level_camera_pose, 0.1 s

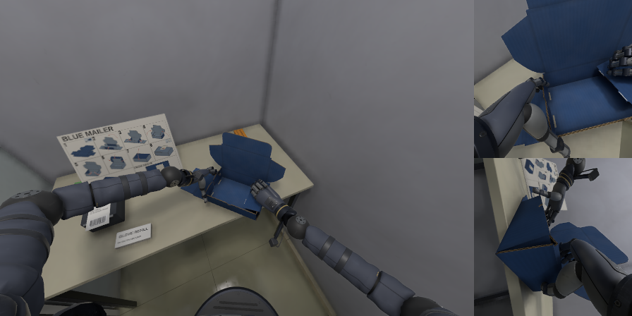R 103 643 398, -2 63 78, -81 -46 35, 56, tips 15 11 124, 21 83 126, 4 82 125, -13 83 121, -28 86 110. L -108 646 426, 41 90 -15, -28 -3 -96, 96, tips 13 23 117, 23 -122 113, 3 -124 113, -12 -124 110, -29 -120 89. Base. Camera 703, 0 73 69, 100 0 0
R526661350498563578419454535056t500500500i500500500m500500500r500500500l500500500 L473661356541590485472497404096t500500500i500500500m500500500r500500500l500500500 B500500500

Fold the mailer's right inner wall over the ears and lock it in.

R526661350498563578419454535055t500502500i500499500 L473662356541590485472496404096t498496502i498500500m501501500r500500499l500499499
